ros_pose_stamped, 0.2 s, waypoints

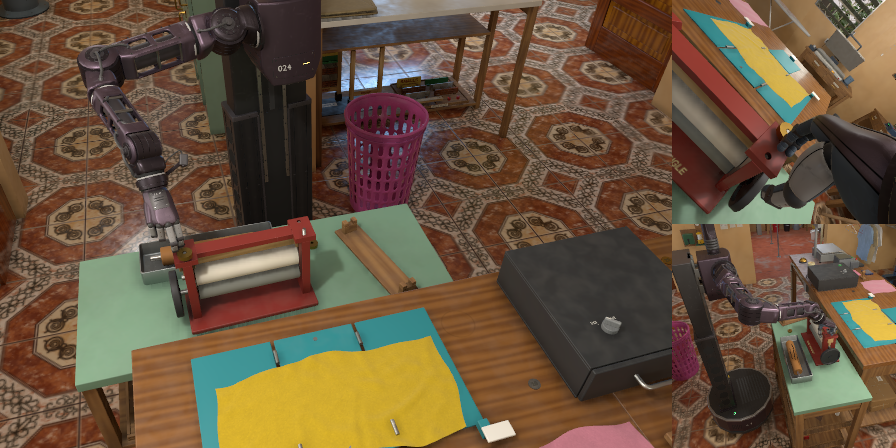R 460 -443 214, 1 0 -100, 100 -3 1, 43, tips 13 11 104, 19 66 105, 5 68 105, -8 34 55, -18 33 50. Base. Camera 1430 -570 1080, -66 35 -66, 46 89 2
pose: {position: {x: 0.4598, y: -0.4432, z: 0.2144}, orientation: {x: 0.718, y: 0.696, z: 0.002, w: 0.002}}
gripper: {position: 0.0429}
thumb: {thumb_x: 0.0126, thumb_y: 0.0113, thumb_z: 0.1043}
index: {index_x: 0.0193, index_y: 0.0656, index_z: 0.1052}
middle: {middle_x: 0.0052, middle_y: 0.0680, middle_z: 0.1053}
ring: {ring_x: -0.0081, ring_y: 0.0341, ring_z: 0.0555}
little: {little_x: -0.0177, little_y: 0.0328, little_z: 0.0498}
base: {forward: 0.0000, left: 0.0000, turn_left: 0.000}

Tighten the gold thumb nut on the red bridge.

pose: {position: {x: 0.4689, y: -0.4135, z: 0.2146}, orientation: {x: 0.717, y: 0.697, z: 0.001, w: -0.001}}
gripper: {position: 0.0415}
thumb: {thumb_x: 0.0126, thumb_y: 0.0114, thumb_z: 0.1044}
index: {index_x: 0.0193, index_y: 0.0646, index_z: 0.1052}
middle: {middle_x: 0.0050, middle_y: 0.0684, middle_z: 0.1051}
ring: {ring_x: -0.0082, ring_y: 0.0340, ring_z: 0.0549}
little: {little_x: -0.0174, little_y: 0.0327, little_z: 0.0498}
base: {forward: -0.0001, left: 0.0001, turn_left: 0.000}
